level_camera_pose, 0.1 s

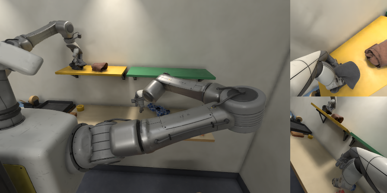R -27 413 743, -9 95 29, -30 -31 90, 38, tips 14 24 134, 25 78 136, 6 78 135, -11 79 131. L -462 237 1019, -2 94 -33, -6 -33 -94, 13, tips 16 -34 135, 25 -63 136, 6 -63 136, -11 -57 131. Base. Camera 622, 1 42 91, 100 -2 0
R493603436491595529470469590038t500500500i500500500m500500500r500500500 L385559505498594467494467406013t500500500i500500500m500500500r500500500 B500500500

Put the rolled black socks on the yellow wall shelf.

Rt500501500 L384559505498596474494474404022t499506499i500490500m500491500r500488501
